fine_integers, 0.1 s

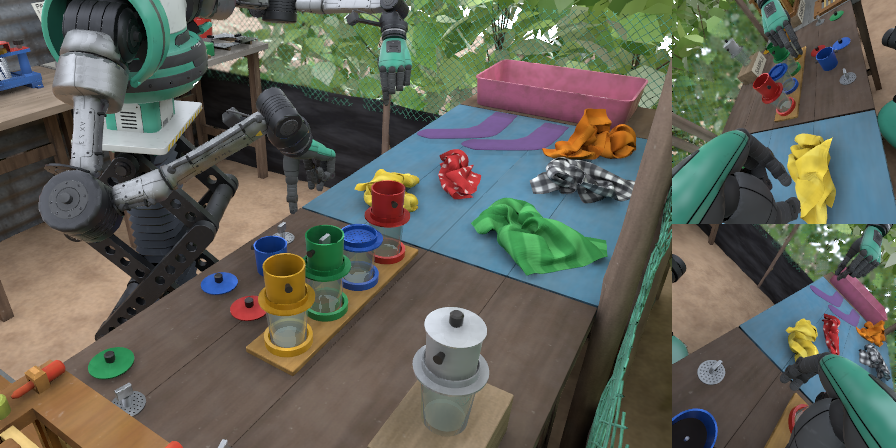R 350 -209 163, 1 0 -100, 33 94 0, 82, tips 15 -2 124, 24 95 125, 6 95 126, -10 40 66, -21 39 59. L 507 196 220, 0 0 -100, 0 100 0, 5, tips 15 -32 124, 15 -61 125, 6 -44 74, -10 -40 66, -21 -39 60. Base. Camera 470 -1146 649, -6 86 -51, 100 6 -1
34978,-20865,16285,5258,30899,14,8187,1494,-199,12449,2393,9502,12535,617,9475,12554,-975,3998,6599,-2102,3884,5946,50721,19626,22034,-4,-31401,41,491,1485,-3243,12447,1543,-6117,12540,612,-4350,7382,-1006,-3982,6614,-2147,-3927,5956,0,0,0

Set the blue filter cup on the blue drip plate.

30591,-21870,13672,3377,31284,-70,8181,1502,-125,12452,2386,9477,12531,614,9495,12554,-979,4007,6588,-2098,3950,5863,50727,19620,22069,-4,-31408,26,513,1501,-3251,12449,1508,-6185,12529,606,-4355,7396,-1010,-3974,6614,-2111,-3908,5974,2,-7,1
